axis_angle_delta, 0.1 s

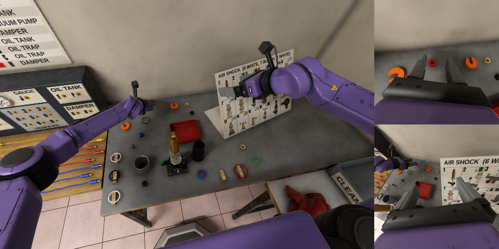R 518 -266 288, 71 34 -62, 42 -91 0, 94. L 740 46 58, 72 -26 -64, -34 -94 -1, 48. Base. Camera 123 -17 651, 59 -13 -80, -22 -98 0

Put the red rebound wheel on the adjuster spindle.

right position: 0.0 0.0 0.0; rotation: 0.47 -0.56 0.68 0.1
left position: 1.8 0.1 -0.4; rotation: -0.20 -0.41 0.89 4.5
base: 0.0 0.0 0.0
